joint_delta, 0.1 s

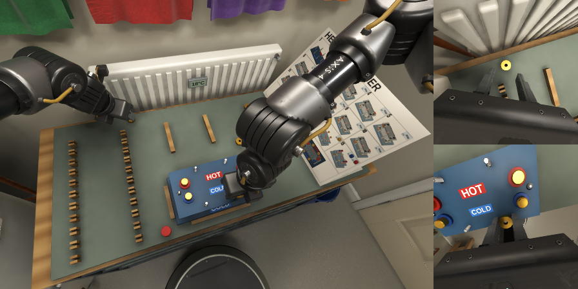R joints 93 6 -122 121 -61 -13 -157, 368 -89 108, 0 0 -100, -5 -100 0, 26. L joints 80 17 -108 58 -44 -2 102, 712 166 85, 35 -20 -92, -51 -86 0, 46. Torso joints 819. Base. Camera 267 73 638, 42 -25 -87, -32 -94 12

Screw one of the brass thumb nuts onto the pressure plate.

R496499496495503497441474 B500500500
